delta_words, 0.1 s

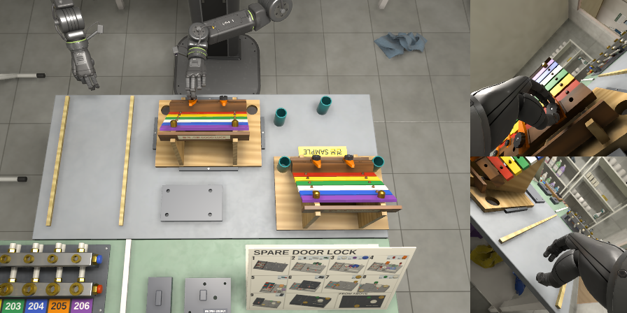R -455 1156 675, 0 100 -10, 20 -10 -97, 30, tips 13 18 104, 20 61 105, 5 61 106, -8 34 56, -18 33 50. L -132 1151 619, 1 65 -76, 4 76 65, 17, tips 13 -24 104, 19 -53 105, 5 -53 105, -8 -34 52, -18 -33 47. Base. Camera 1246, 0 94 34, 100 0 0

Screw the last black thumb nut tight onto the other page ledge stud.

R right 0 tipaway 0 close 1t500500500i500499500m500500500r500500500l499500500 L down 1 cw 24 tipright 28 close 15t500486496i499506498m500506498r500500499l501500499 B500500500
